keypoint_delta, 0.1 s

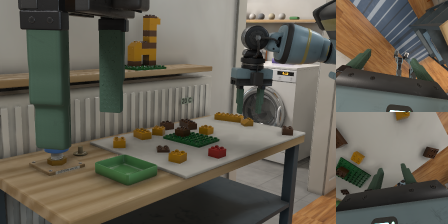R 245 216 1135, -1 100 0, 98 1 22, 48. L -61 62 299, 0 100 0, 16 0 99, 110. Base. Camera 1103, 1 20 98, 100 -3 0

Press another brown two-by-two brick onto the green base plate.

R549499511501501511504499490 L500500500 B500500500
